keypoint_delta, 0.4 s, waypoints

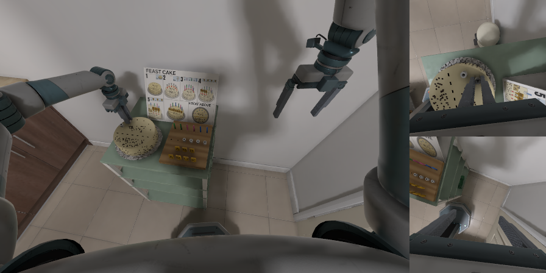R 322 380 381, 0 100 -1, 100 0 6, 128. L -417 614 560, 0 100 0, 16 0 99, 17. Base. Camera 713, 0 81 59, 100 0 0

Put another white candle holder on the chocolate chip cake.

R500500500 L500500500503499517497499484 B500500500
